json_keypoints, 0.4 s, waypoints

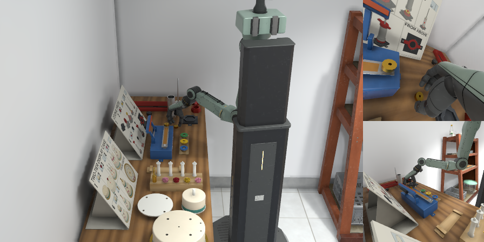R 458 363 41, 1 0 -100, 72 69 0, 40, tips 19 26 149, 31 86 150, 8 86 150, -13 49 80. Base. Camera -1984 664 1388, 87 -12 -48, -14 -99 0
{"arm": {"points": [457.1, 362.6, 160.9, 436.0, 341.6, 40.8, 479.5, 383.4, 41.0], "thumb": [19.2, 26.3, 148.9], "index": [31.2, 85.8, 149.7], "middle": [7.9, 85.6, 149.9], "ring": [-13.4, 48.5, 79.9]}, "base": [0.0, 0.0, 0.000]}

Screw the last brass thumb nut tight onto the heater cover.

{"arm": {"points": [459.2, 361.4, 143.7, 440.4, 342.6, 23.6, 479.2, 380.0, 23.7], "thumb": [19.4, 30.7, 148.8], "index": [30.6, 82.9, 149.7], "middle": [7.9, 82.6, 149.5], "ring": [-13.3, 47.5, 79.8]}}
